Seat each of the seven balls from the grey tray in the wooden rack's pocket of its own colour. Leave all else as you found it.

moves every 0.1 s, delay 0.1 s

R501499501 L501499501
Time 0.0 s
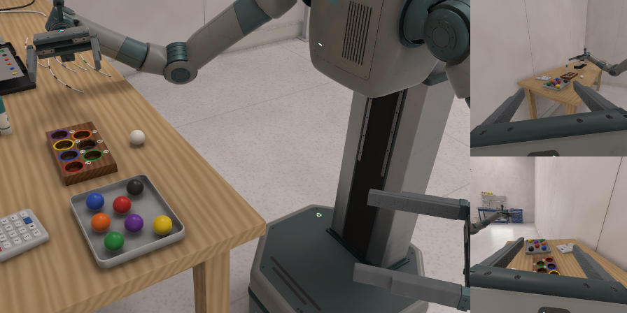C535 R407608489529507405405508471128e460640577 L541609365406507534534492594128e648648400

R501499501497499509500
R501499501493498524500
R501499501488497541500
R501499501484496554500 L500499501
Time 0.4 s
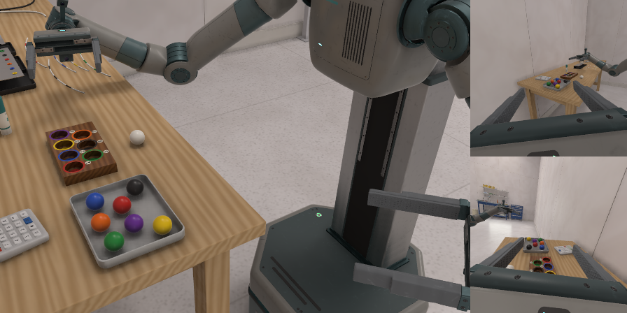C535 R407608489529507405405492470128e460640576 L541609365406507534534492594128e648648400

R500499501481496562500
R500499501480495566500
R501500500480495567500
R501499500480495567500
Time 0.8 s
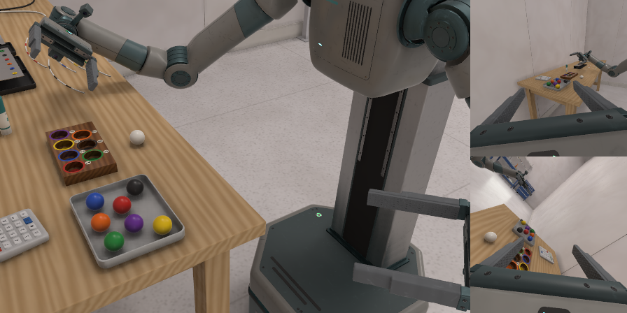C535 R407608489529507405438426476128e460642573 L541609365406507534534492594128e648648400

R501499500480495566500
R500499501480495566500e500502486
R500499501481495567500
R501499501480495567500
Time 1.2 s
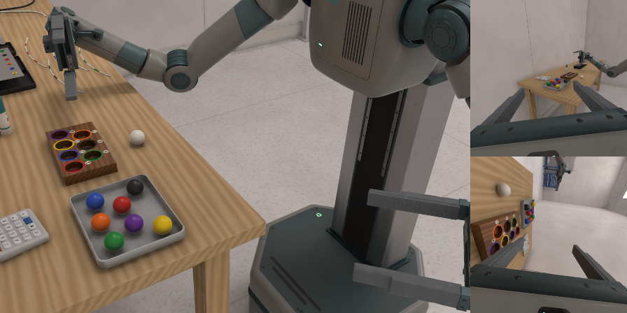C535 R407608489529507405511401497128e461643569 L541609365406507534534492594128e648648400

R501499501480495567500
R501499501480495567500
R500499501480496567500
R501499501480496567500
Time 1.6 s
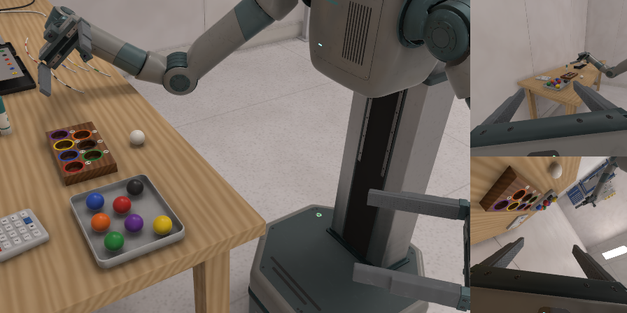C535 R407608489530507405578440520128e461643565 L541609365406507534534492594128e648648400

R501500501480495566500
R501499501480495566500e500500489
R500499501480495567500
R501499501480496567500
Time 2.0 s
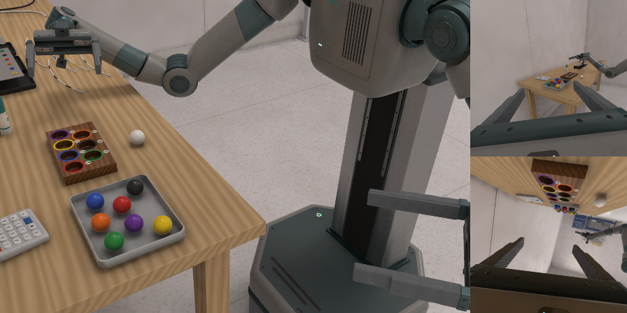C535 R407608489530507405593518530128e461644563 L541609365406507534534492594128e648648400

R500499501480496567500
R501499501480495566500 L501499501
R500499501482495562500e499498503
R501499501484496555490e499499508
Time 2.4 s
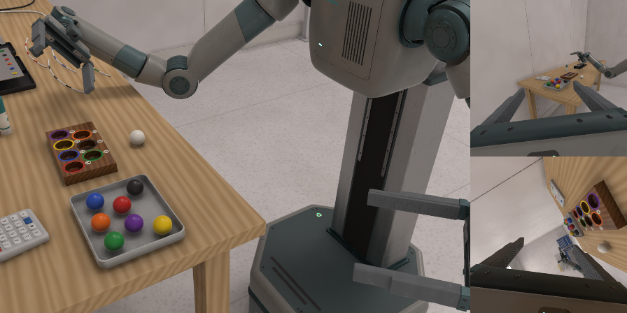C535 R407608489530507405549585521128e461644560 L541609365406507534534492594128e648648400

R503499496489497542500
R508500489496497527490
R514501476504497518500
R520502465510497516490e494493498
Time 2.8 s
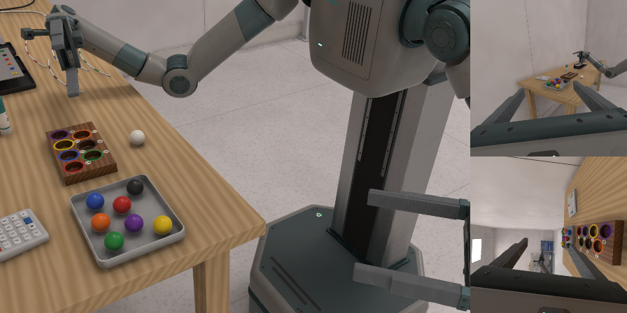C535 R408608486530510405504599512108e461644562 L541609365406507534534492594128e648648400

R524502458513497518500e491490500
R526503456514497519490e490488496
R527504455514496519500
R527505455514496519490
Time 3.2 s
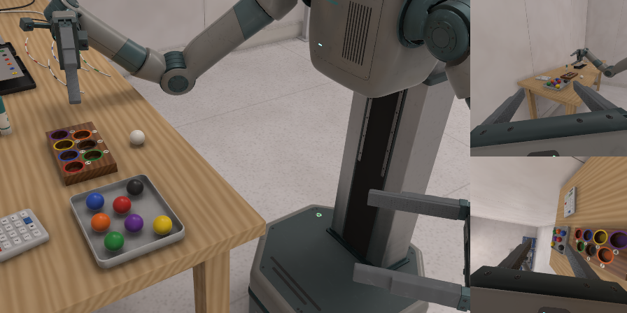C535 R416609472529530409482595526088e459641560 L541609365406507534534492594128e648648400

R527505454514496519500
R527506455514496519489
R527506455513497519500
R526507455513497519490e493485467
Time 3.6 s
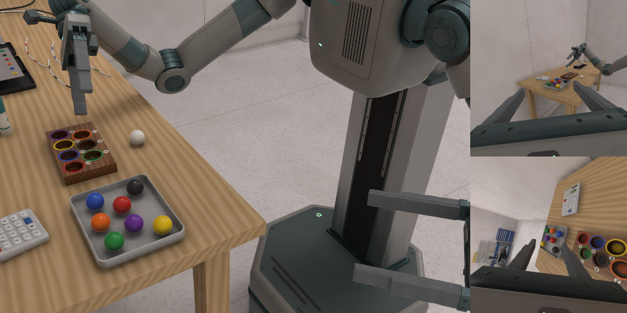C535 R426611456524551418460583539067e455636553 L541609365406507534534492594128e648648400

R526508455513497519500e495484463
R526509455514496519490e495482461
R526509456514496519500e491475468
R526511456514496519496e490472470
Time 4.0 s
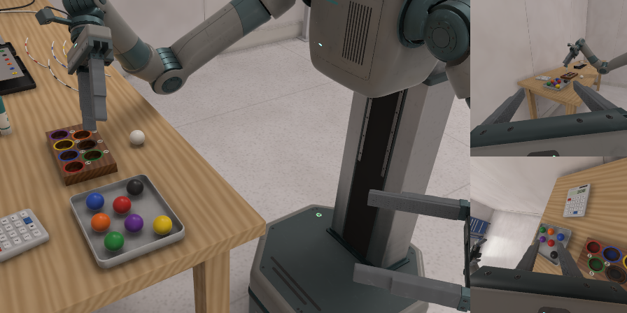C535 R435615440514568428441564549047e453631542 L541609365406507534534492594128e648648400

R526513457514496519500
R525515457513496519500
R525518458513496519500
R524520459513497519500
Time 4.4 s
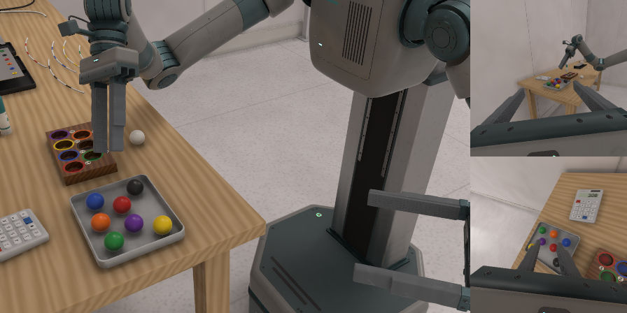C535 R443620424500581441427540555043e451622530 L541609365406507534534492594128e648648400

R523525462514497519500
R521530465514496519500
R516532474512496517500
R510530484510497514500e513500477
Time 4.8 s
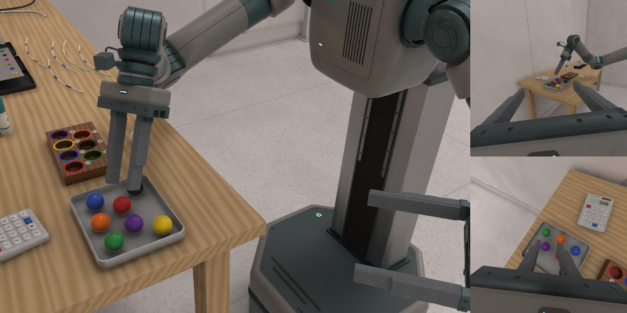C535 R451629411483588455418513556043e454615515 L541609365406507534534492594128e648648400

R505521493506498510500
R502511498
hold
hold
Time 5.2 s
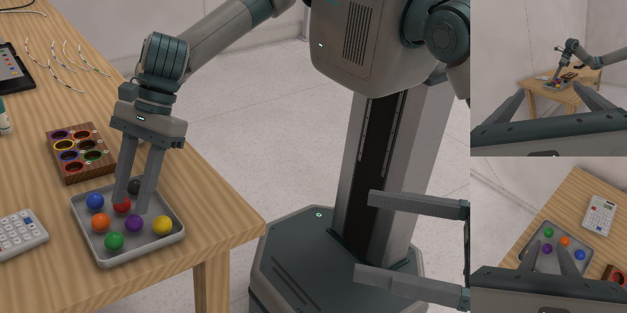C535 R453636408474588461416500554043e458615509 L541609365406507534534492594128e648648400

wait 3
R501499502
R501498503
hold
hold
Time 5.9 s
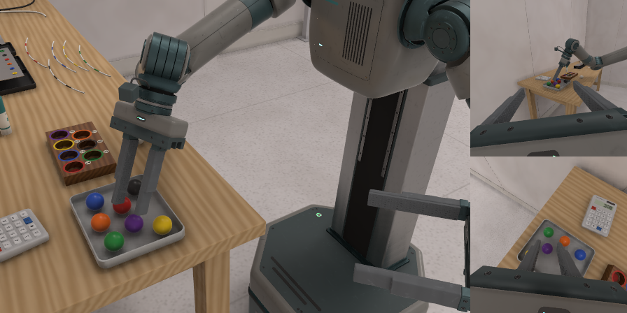C535 R453636408474588460416500554043e458616509 L541609365406507534534492594128e649648400

hold
R500511500
R500522500
R500528500
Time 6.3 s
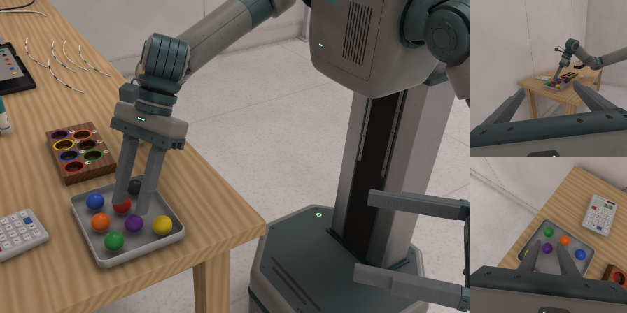C535 R453638408474588461416500554043e458616509 L542609365406507534534492594128e648648400

R500523500
R501514501
R501507501
hold
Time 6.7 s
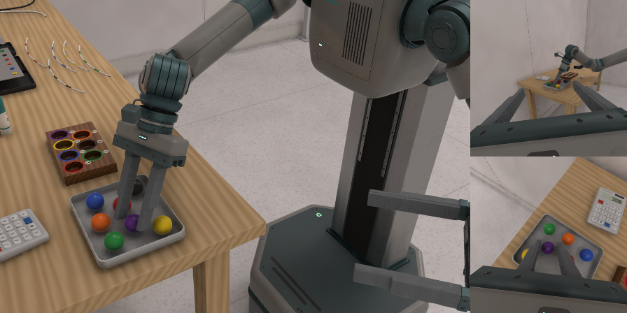C535 R453646408474588461416500554043e459620511 L541609365406507534534492594128e648648400

hold
hold
R500499501500500500486
hold
hold
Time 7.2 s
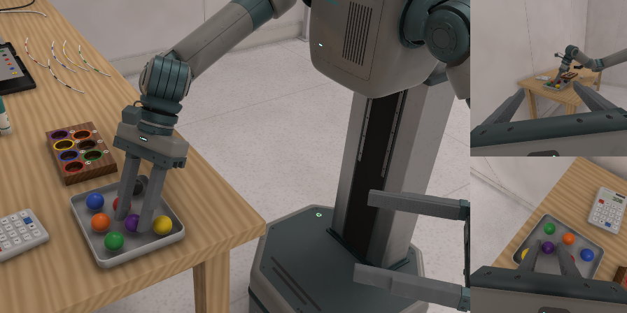C535 R453646408474588461416500554036e459621511 L541609365406507534534492594128e648648400

R501498501
hold
R501498502500500500494
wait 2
R500499501
hold
R500497501500500500490
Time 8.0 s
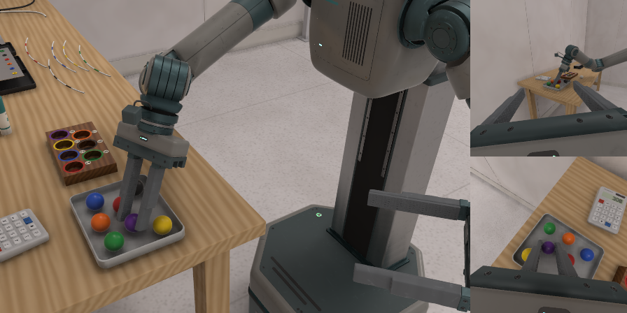C535 R453646408474588461416500554034e459620511 L541609365406507534534492594128e648648400

R500487501
R499475503500501500500
R493465511500502500500
R485462522500503500500
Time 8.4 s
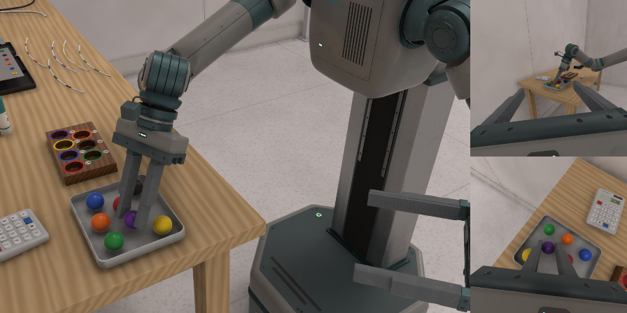C535 R453643408474588461416500555033e458619511 L541609365406507534534492594128e648648400

R474466536500504500500e476479525
R467473547500505500500e471479538
R462481553500505499500e467476550
R461486556500505499500e471480553
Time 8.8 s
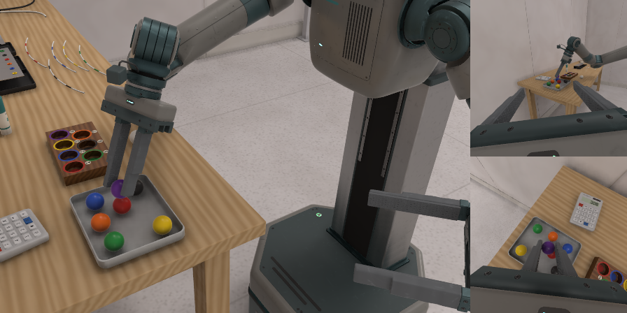C535 R445631417472588462419500558033e451612517 L541609365406507534534492594128e648648400

R460490556501505499500e477487552
R460492556501505499500
R460495556501505500500
R459496557500506500500
